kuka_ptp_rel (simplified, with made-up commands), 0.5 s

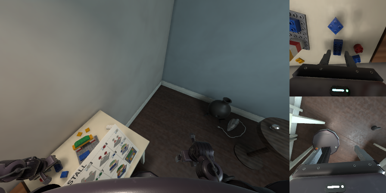R joints -41 -7 8 130 -5 -88 -6, 242 -250 117, 0 0 -100, 0 -100 0, 110. L joints 59 94 -124 96 -15 -15 135, 234 563 51, 17 18 -97, -73 69 0, 45. Torso joints 944. Base. Camera 130 1 804, 67 -1 -75, -2 -100 0

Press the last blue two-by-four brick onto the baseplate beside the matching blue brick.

R: PTP_REL {A1 -0.03, A2 -0.11, A3 0.10, A4 0.02, A5 -0.02, A6 0.04, A7 -0.12}
L: PTP_REL {A1 2.32, A2 -11.60, A3 4.38, A4 -21.45, A5 -24.36, A6 29.85, A7 -1.10}
